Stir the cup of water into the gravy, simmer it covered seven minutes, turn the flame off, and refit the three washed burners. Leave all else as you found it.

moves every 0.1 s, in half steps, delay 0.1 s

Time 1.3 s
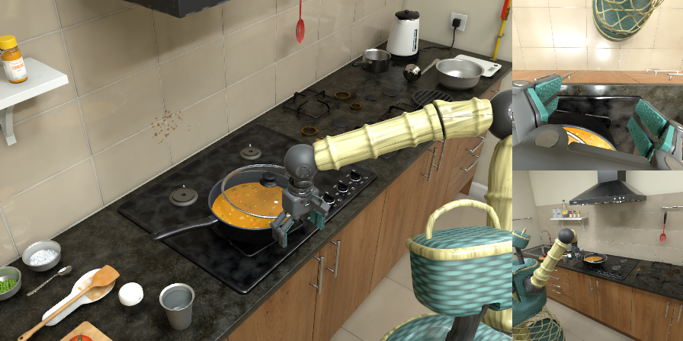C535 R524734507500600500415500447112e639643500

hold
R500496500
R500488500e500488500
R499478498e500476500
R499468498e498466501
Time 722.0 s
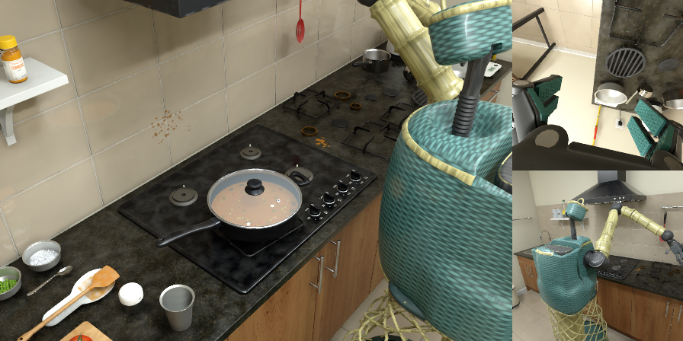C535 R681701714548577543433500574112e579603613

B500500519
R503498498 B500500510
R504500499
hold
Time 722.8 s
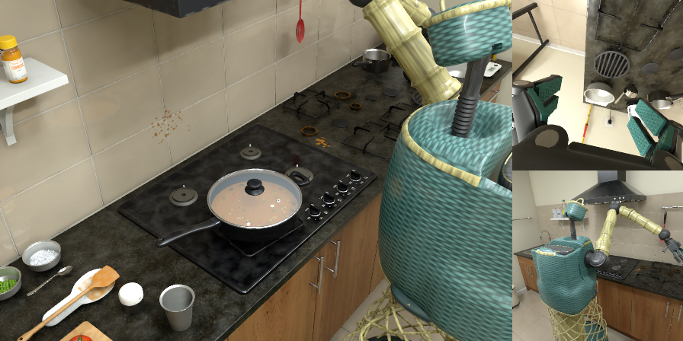C535 R671701717545577546429500571112e573603609

R489510506497500502462
R474524513494500505500
R456542522492498509500
R443558527487498513500
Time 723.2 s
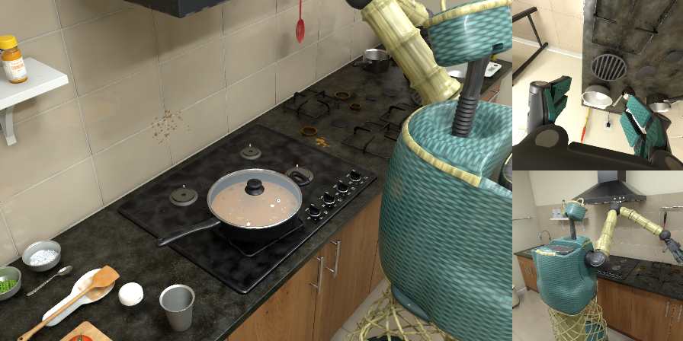C535 R667704718543579543429500571081e571605611

R430570534484498515500
R418578539482498516500e487544545
R414582542482496519500e494542548
R414582542480496520500
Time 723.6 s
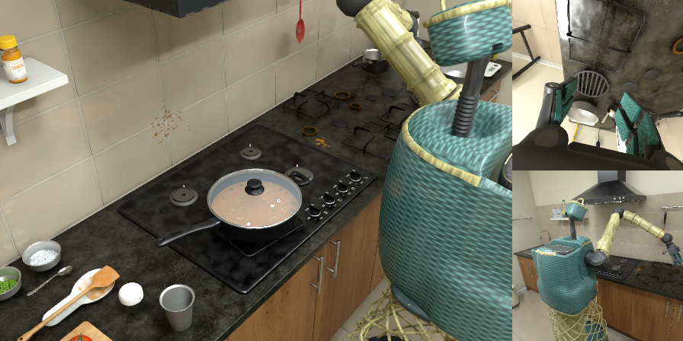C535 R651720726534588534428501570074e569613619

R415582541480498520500
R415582541480498520500
R414582542482496519500e514542557
R414582542482496519500e514548557
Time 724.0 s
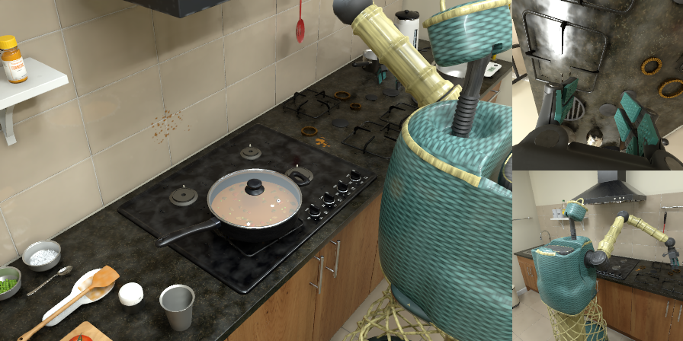C535 R633737735520596521427501568074e569623630

R415582541480496520500e518550559
R417578540480498520500e522552561
R424570536484498518500e522548554
R435560531487498515500e521544547
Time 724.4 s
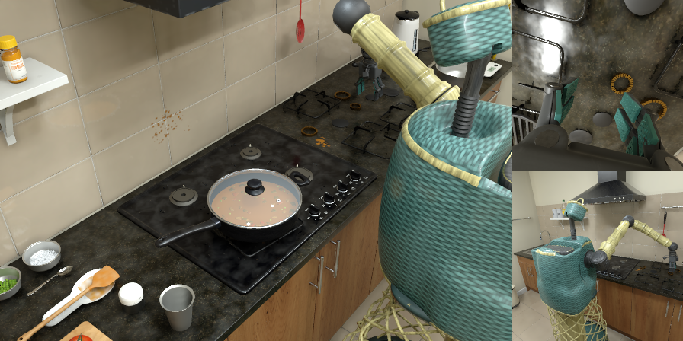C535 R617753743509599508426501567074e571635643

R453542521491498512500
R470524513495498509500
R487510505
R496502501
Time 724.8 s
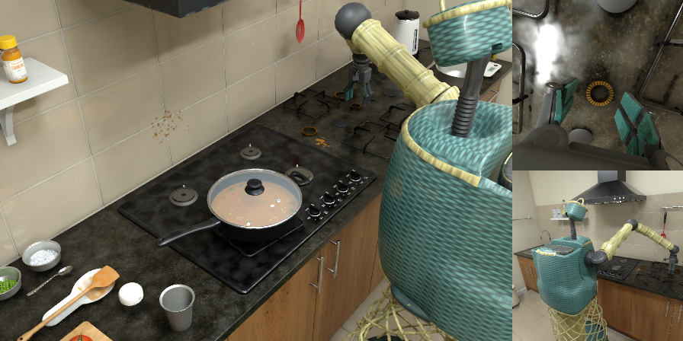C535 R606763749500600500425501566074e574642650

hold
hold
hold
hold
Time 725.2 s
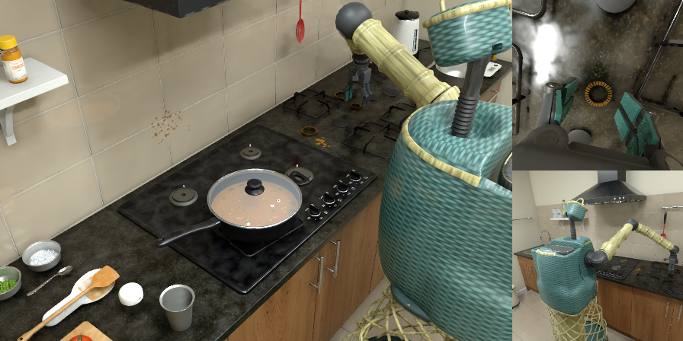C535 R606763749500600500425500566074e575642651

hold
hold
hold
R499498498
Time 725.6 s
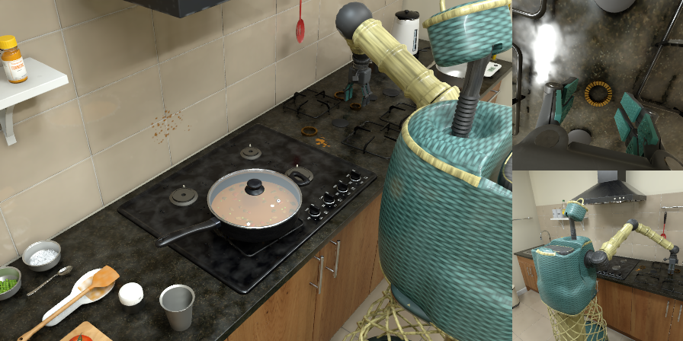C535 R606763749500600500425500566074e575642651

hold
hold
R499498498
hold
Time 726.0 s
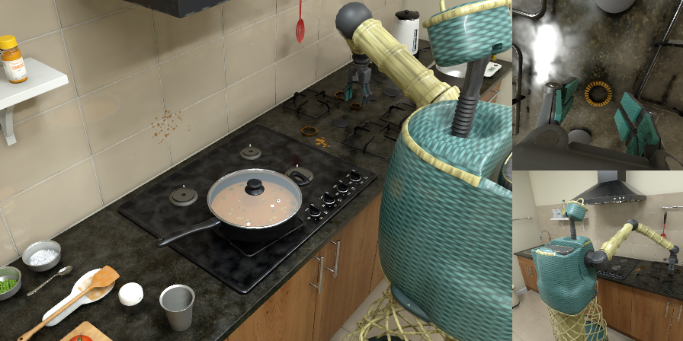C535 R606763749500600500425500566074e575642651

R499500498
R499508498
R499518498
R498522501
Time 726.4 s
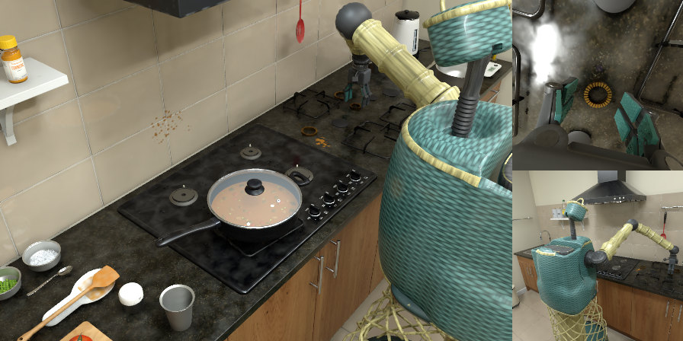C535 R606764748500600500425500566074e575643651

R498520501
R499512498
hold
hold
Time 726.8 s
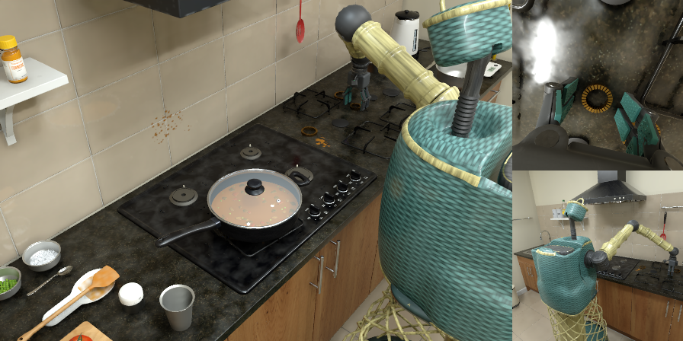C535 R606768749500600500425500566074e575645652

R499498498500500500460
R500498500500500500460
R500500500500500500460
R500500497500500500460
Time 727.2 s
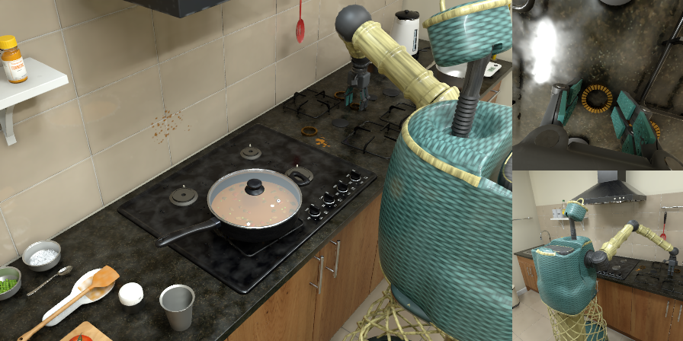C535 R606768749500600500425500566051e575645652

R500500497500500500490
R499500498500500500490
R500500500500500500490
hold
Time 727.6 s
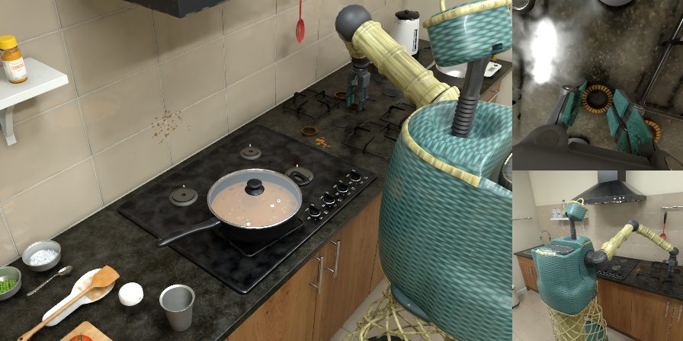C535 R606768749500600500425500566047e575645652

hold
hold
hold
hold
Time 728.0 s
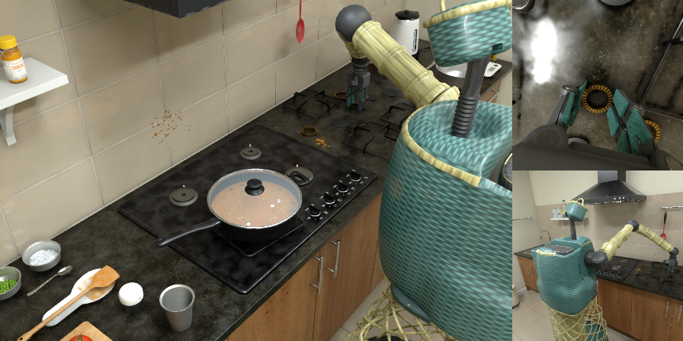C535 R606768749500600500425500566047e575645652

hold
hold
hold
R498484497
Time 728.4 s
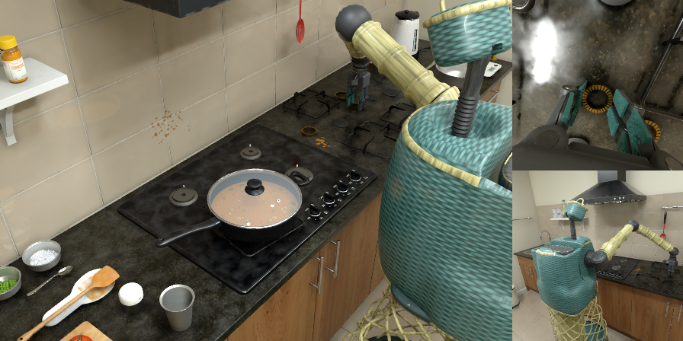C535 R606768749500600500425500566047e575645652

R493468491e488484481
R468464466500496500500e470474462
R445470439500494500500e458466444
R426476418500494497500e448462427
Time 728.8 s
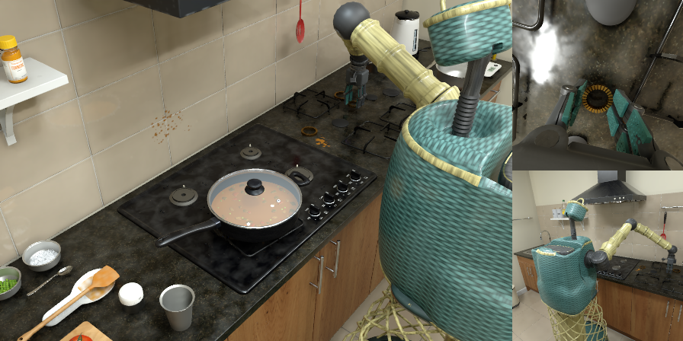C535 R601763744499600500424499564047e572641648

R417480407499492498500e443464418
R415480404499490498500e444464412
R415482404498490501500e450468410
R412482404498492501500
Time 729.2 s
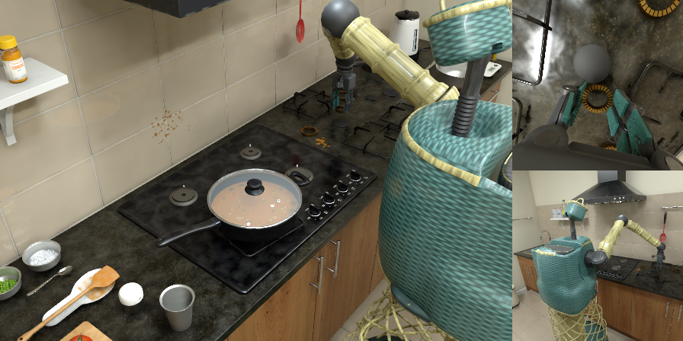C535 R584759725500600501420500560047e561633631

R412480404497492500500
R412482407499490498500e479458418
R410486408498490501500e512436440
R407488413498492501500e536426462
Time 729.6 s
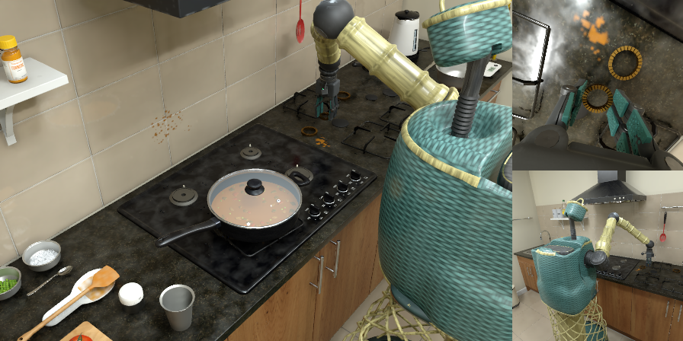C535 R565755704501600501416500554047e553626611

R399490419498492501500e534440468
R391498425498490501500e526458477
R387502431498490501500e516472485
R388504435498492501500e509484488
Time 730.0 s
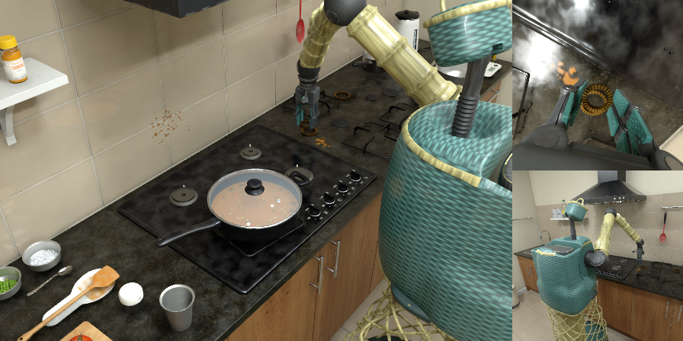C535 R546754689500600501413500549047e558614603

R388506438498492501500e502494493
R386508439498490501500e499500498
R383508439498490501500e489508493
R386508439500492503500e485514494
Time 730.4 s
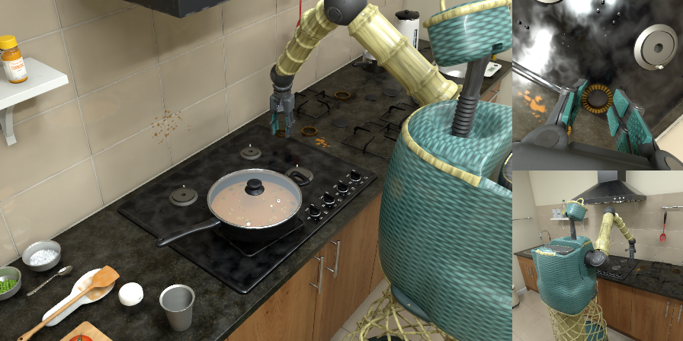C535 R518756674501600500410501543047e558612600

R389508440501492502500e488514501
R404506448500492500500e493514511
R421508458498494501500e490516510
R451516473e489516509
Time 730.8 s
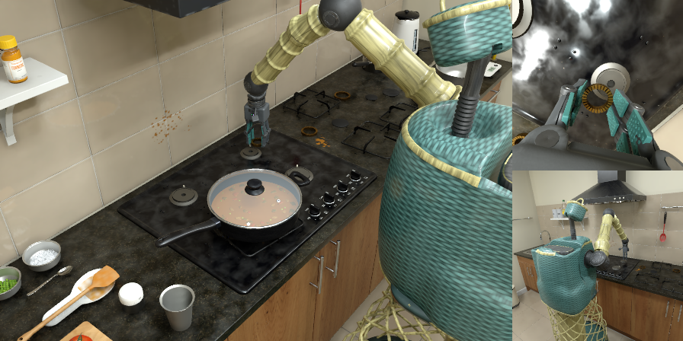C535 R496758662501600500407501537047e555616599

R476522486500498503500
R492516496
hold
hold
